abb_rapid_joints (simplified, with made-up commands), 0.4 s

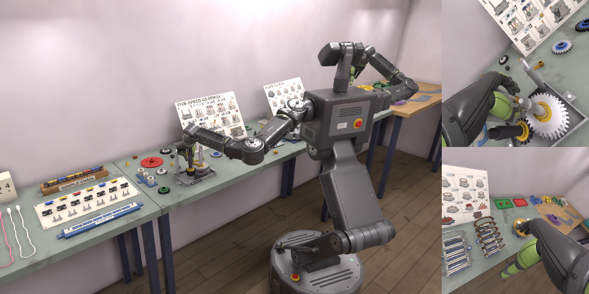R joints 93 78 -57 105 73 -96 55, 455 -430 324, 10 15 -98, 86 -51 1, 96, tips 15 -12 123, 21 106 124, 4 106 125, -13 107 122, -28 104 102. L joints 116 127 -107 90 96 -62 -31, 227 659 73, 3 -4 -100, -99 -13 -3, 29, tips 15 -25 124, 24 -68 125, 7 -69 125, -10 -40 65, -22 -40 58. Torso joints 391. Base. Camera -1106 957 769, 86 -30 -42, -33 -94 -1
T_ROB_R: MoveAbsJ [92.8,77.6,-56.7,104.7,73.4,-95.7,54.7], v10, fine, tool0;
T_ROB_R: g_MoveTo 96.0;
T_ROB_R: Set_thumb [15.0,-12.0,123.1];
T_ROB_R: Set_index [21.1,105.6,124.2];
T_ROB_R: Set_middle [4.0,106.3,125.3];
T_ROB_R: Set_ring [-12.5,106.7,121.6];
T_ROB_R: Set_little [-28.1,104.4,102.2];
T_ROB_L: MoveAbsJ [116.2,126.6,-106.9,90.1,95.9,-61.7,-31.2], v10, fine, tool0;
T_ROB_L: g_MoveTo 28.9;
T_ROB_L: Set_thumb [14.5,-24.6,123.9];
T_ROB_L: Set_index [23.7,-68.5,124.9];
T_ROB_L: Set_middle [6.5,-68.5,124.9];
T_ROB_L: Set_ring [-9.8,-40.3,64.7];
T_ROB_L: Set_little [-21.7,-39.7,58.3];
Set_torso [390.8];
Set_base [0.0,0.0,0.0];

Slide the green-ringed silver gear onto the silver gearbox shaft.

T_ROB_L: MoveAbsJ [114.1,125.8,-101.6,91.0,96.5,-65.1,-29.2], v80, fine, tool0;
T_ROB_L: Set_thumb [14.5,-24.7,123.9];
T_ROB_L: Set_index [23.7,-68.5,124.8];
T_ROB_L: Set_middle [6.5,-68.3,124.8];
T_ROB_L: Set_ring [-9.8,-40.3,65.8];
T_ROB_L: Set_little [-21.3,-39.2,59.4];
Set_base [0.1,0.1,0.0];
